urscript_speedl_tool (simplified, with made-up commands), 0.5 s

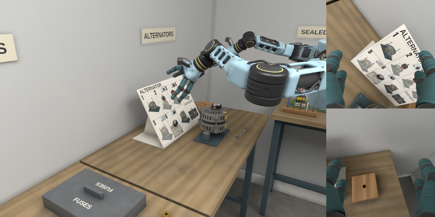R 347 233 1503, -57 62 54, 69 0 73, 112, tips 19 -66 131, 19 66 131, -19 66 131, -19 -66 131. L 47 250 975, -65 66 38, -12 -58 81, 112, tips 19 66 131, 19 -66 131, -19 -66 131, -19 66 131. Base. Camera 565, 0 34 94, 100 0 0

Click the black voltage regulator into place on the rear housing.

right: speedl(in_tool([0.000, -0.001, 0.000, 0.00, 0.00, 0.00]), a=5)
right: rq_move(0)
right: set_thumb([0.000, 0.000, 0.000])
right: set_index([0.000, 0.000, 0.000])
right: set_middle([0.000, 0.000, 0.000])
right: set_ring([0.000, 0.000, 0.000])
left: speedl(in_tool([0.124, -0.070, 0.024, 0.15, 0.15, 1.13]), a=5)
left: rq_move(0)
left: set_thumb([0.000, 0.000, 0.000])
left: set_index([0.000, 0.000, 0.000])
left: set_middle([0.000, 0.000, 0.000])
left: set_ring([0.000, 0.000, 0.000])
set_base([0.000, 0.000, 0.000])
